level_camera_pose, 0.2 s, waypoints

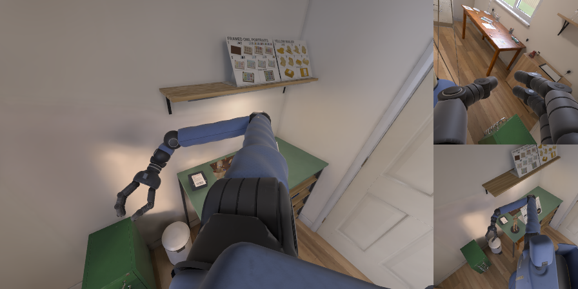R -342 526 333, -30 42 -85, -92 -35 15, 27, tips 0 -26 177, 15 24 178, -15 24 178. Base. Head -72 32. Camera 859, 0 54 84, 100 0 0
R415632333470542415408465515027t500500500i500500500m500500500 B500500500 E500500

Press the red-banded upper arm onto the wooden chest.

R413637345463541416408475529028
